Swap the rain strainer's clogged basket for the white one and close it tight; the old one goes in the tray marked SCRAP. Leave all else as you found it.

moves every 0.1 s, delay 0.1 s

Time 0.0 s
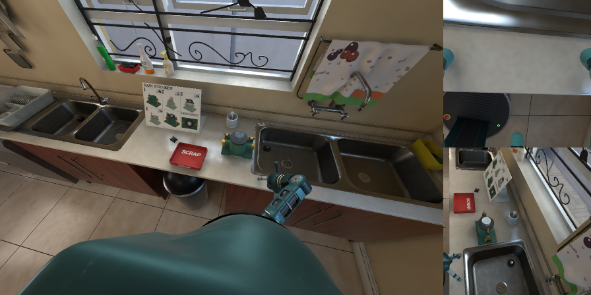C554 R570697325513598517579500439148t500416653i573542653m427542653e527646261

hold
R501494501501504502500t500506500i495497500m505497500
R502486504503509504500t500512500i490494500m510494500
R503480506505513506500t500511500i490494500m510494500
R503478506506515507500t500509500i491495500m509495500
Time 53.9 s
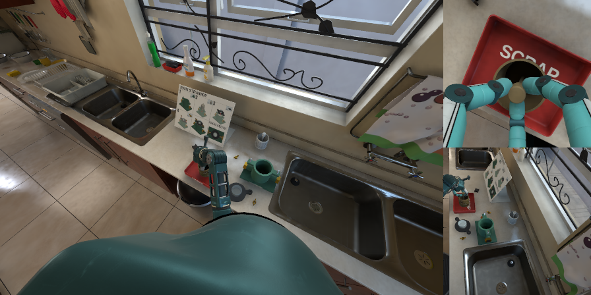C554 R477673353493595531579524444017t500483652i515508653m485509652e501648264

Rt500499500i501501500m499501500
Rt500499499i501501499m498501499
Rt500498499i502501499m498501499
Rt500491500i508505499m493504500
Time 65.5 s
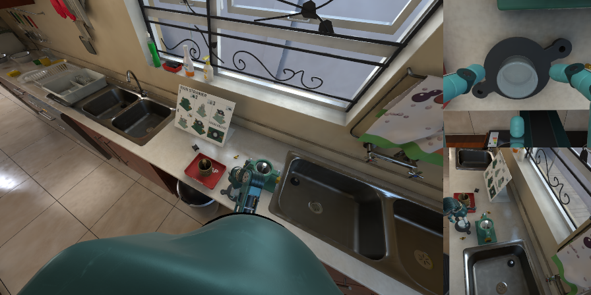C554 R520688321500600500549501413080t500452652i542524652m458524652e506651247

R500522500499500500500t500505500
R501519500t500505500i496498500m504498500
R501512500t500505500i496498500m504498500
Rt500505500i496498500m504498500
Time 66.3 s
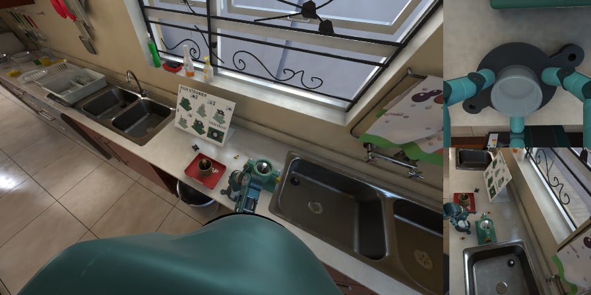C554 R520694321500600500549500413058t500464652i533519652m467519652e506651246

Rt500499500i496498500m504498500
Rt500499500i496498500m504498500
Ri496498500m499500500
R500500500t500501500i499499500m501499500
Rt500509497i489494496m511494496
Rt500518494i479488491m522487491
R500498500t500522492i473484487m528484487
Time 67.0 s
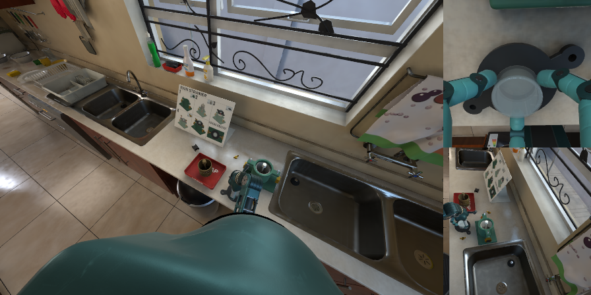C554 R520695321500600500549500413050t500467651i528516652m470517652e506651245

R500487500
R502475501500501500500
R505464504500504500500
R509457507500507500500
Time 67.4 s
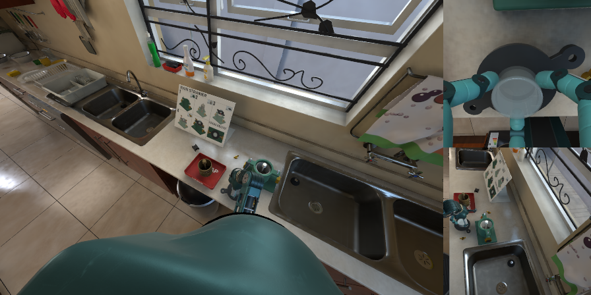C554 R521683322500600500545500411050t500468652i528516652m470517652e507651248

R513452509500510500500i475486488
R515451511500511500500
R518451512500512500500
R520454514499512500500
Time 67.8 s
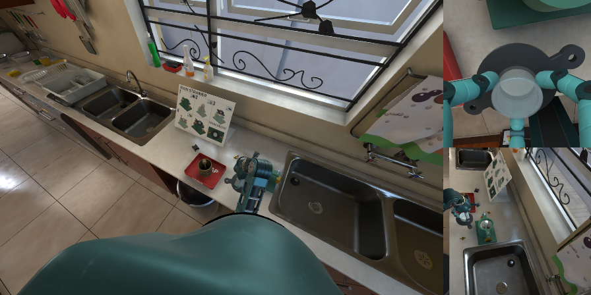C554 R528663326500600501530501405050t500468652i528516652m470517652e513649261

R524462517499512500500
R528471519500511499500
R530484520500510499500
R531495521500509500500
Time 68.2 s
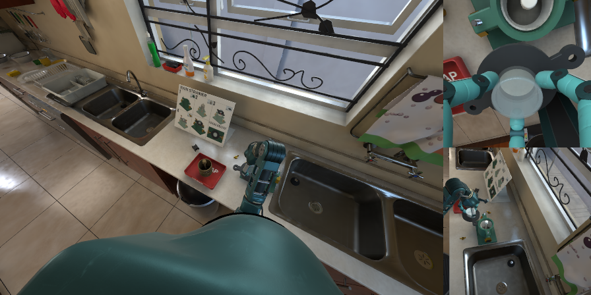C554 R540653334500600500515500401050t500468652i528516652m470517652e521643274

R534504523500509500500
R536507524500509499500
R531508521500508499500
R522507515501506499500
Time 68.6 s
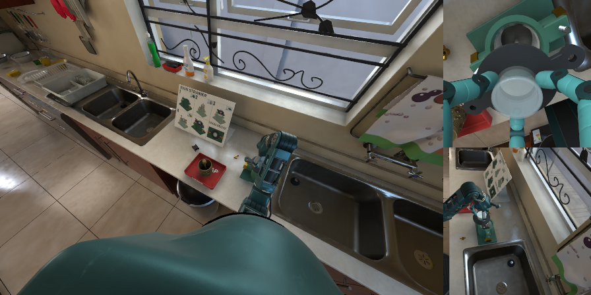C554 R552655342500600499504499400050t500468652i528516652m470517652e527638280

R511504508
R503501502
hold
hold
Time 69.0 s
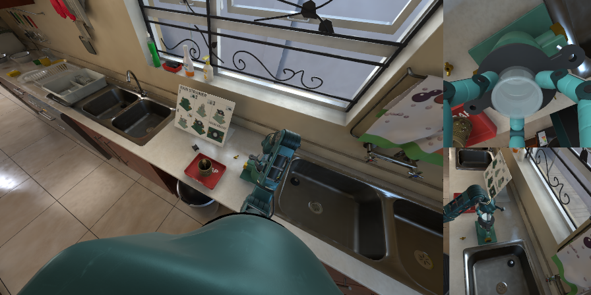C554 R555657345500600500501500400050t500468652i528516652m470517652e528637281

R500499500i474487488
R500500500i474487488
R501506500i474487488m527485488
R501512500i474487488m528485488
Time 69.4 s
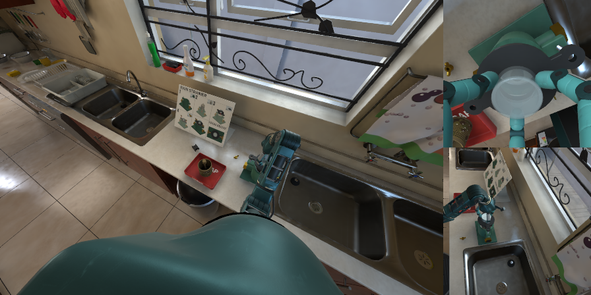C554 R556658345501600500501500400050t500468652i528516652m470517652e528638280

R500514500500500501500i474487488m528485488
R500514500i474487488m528485488
R500515500i474487488m528485487
R500515500i474487488m528485487
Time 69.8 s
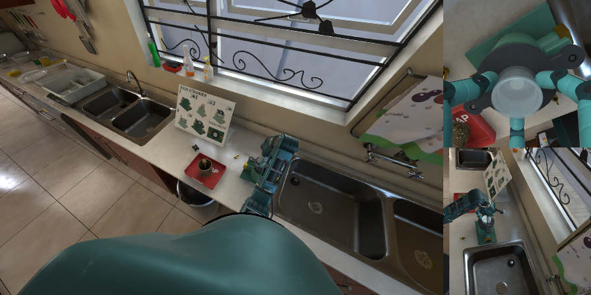C554 R556665345500600500501500400050t500468652i528516652m470517652e527639278

R499509500i474487488m528485487
Ri474487488m528485487
R500499500i474487488m528485487
Ri474487488m528485487
Ri474487488m528485487
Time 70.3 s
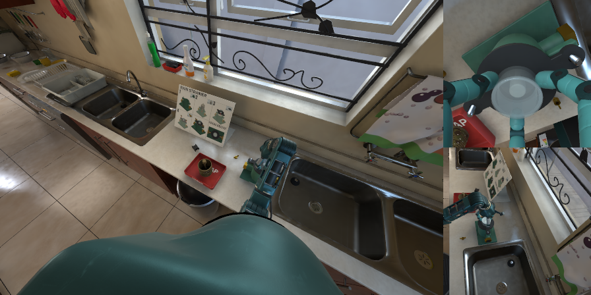C554 R556666345500600500501500400050t500468652i528516652m470517652e526640277

Ri474487488m528485487
R500500500t500510497i486493495m515492495
R500501500t500501500i499500500m501500500
Rt500499500i501500500m499500500
Rt500499500i501501500m499501500
Rt500498500i501501500m499501500
Rt500498500i502501500m498501500
Rt500492500i507504500m494504500
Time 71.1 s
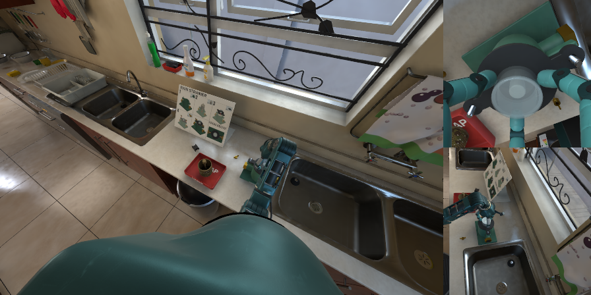C554 R556667345500600500501500400057t500464652i531518652m467519652e526640277

Rm495503500
R500493500
R500482500
R498473495
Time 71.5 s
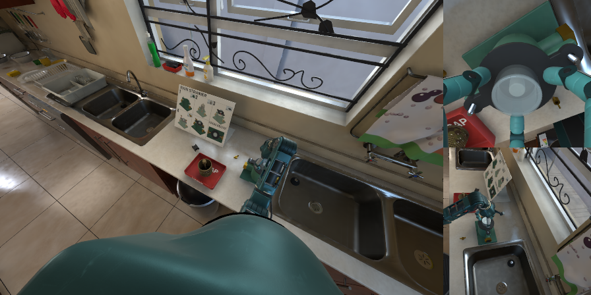C554 R556663345500600500501500400069t500457652i537521652m463521652e527639278

R495472485
R492477476500499500500
R490485470
R488492466
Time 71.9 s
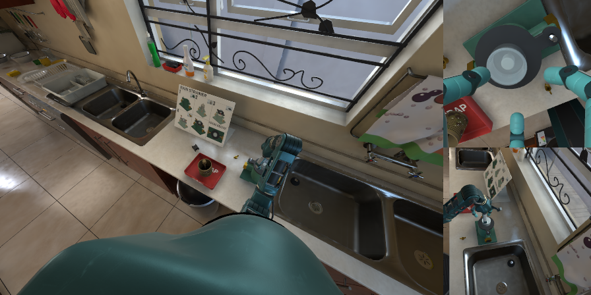C554 R552653334500600501502501400070t500457652i537522652m463522652e527640276

R488496464499499500500
R488504465
R489514466499499501500
R490527470499498501500
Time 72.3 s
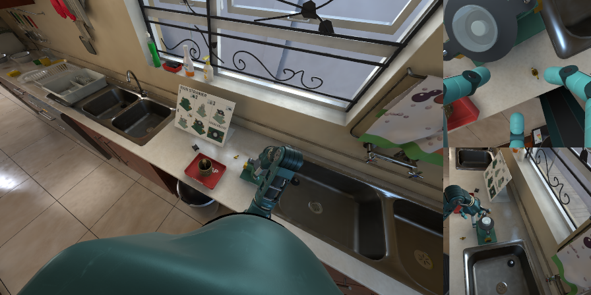C554 R547655321500600501503501400070t500457652i537522652m463522652e522645266

R492538474
R493545479499498500500
R494548483
R494548485500499500500
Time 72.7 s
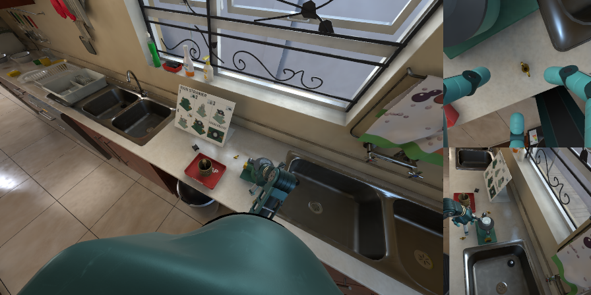C554 R544673312500600500506500400070t500457652i537522652m463522652e512651251

R495547486500499500500
R496541488
R497531490500499499500
R498519494
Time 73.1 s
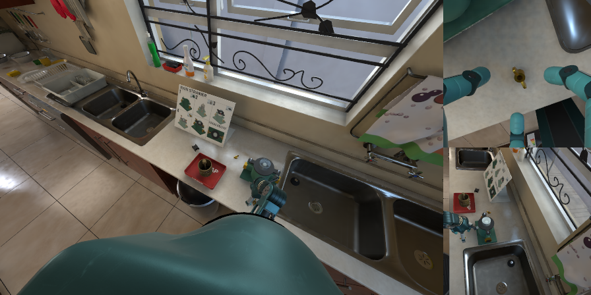C554 R542690307500600499507499400070t500457652i537522652m463522652e504651241

R499508498
R500502500
hold
hold
R500506500t500505500i496497500m505497500
